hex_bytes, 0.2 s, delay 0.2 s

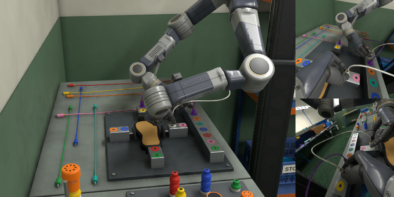R 156 525 1219, 84 53 13, 14 3 -99, 0, tips 12 37 124, 17 57 126, 7 45 63, -10 43 56, -22 42 51. L 77 520 1078, 55 74 40, 61 -3 -79, 1, tips 14 -35 124, 17 -57 125, 6 -45 63, -10 -43 56, -22 -42 51. Base. Camera 593, 0 38 93, 100 0 0

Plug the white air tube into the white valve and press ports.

7E3803813800800800FFF81D82D7E48117CE7D88008008008008008008008008007F8800809800800800FEC80C7D57CC8168387CB8008007F1800800800800800800800800800
